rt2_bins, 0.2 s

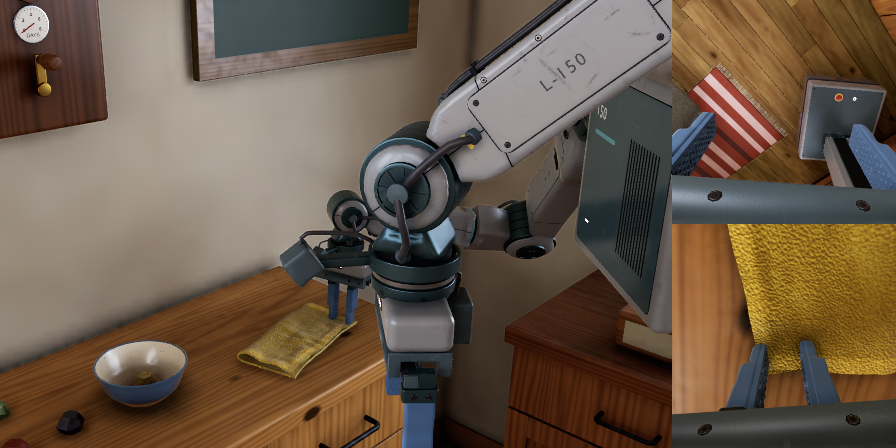R 462 -464 21, 4 6 -100, 84 -54 1, 26. L 450 378 351, 0 0 -100, 0 -100 0, 110. Camera 533 936 730, -4 -94 -35, -100 4 1

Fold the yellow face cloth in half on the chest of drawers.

0 128 128 128 128 128 128 205 128 128 128 128 128 128 0
